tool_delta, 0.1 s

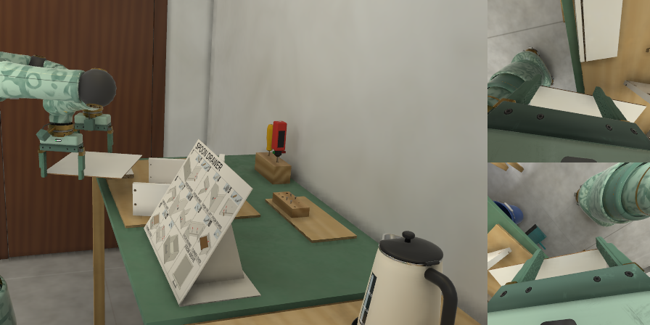R -498 520 1528, 2 100 -3, -100 2 6, 100. L -479 519 1807, 2 100 3, 100 -2 -6, 100. Base. Camera 644, 2 28 96, 100 -7 0

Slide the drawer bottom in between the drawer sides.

R488494534501497500499 L492504535499496500500 B500500500
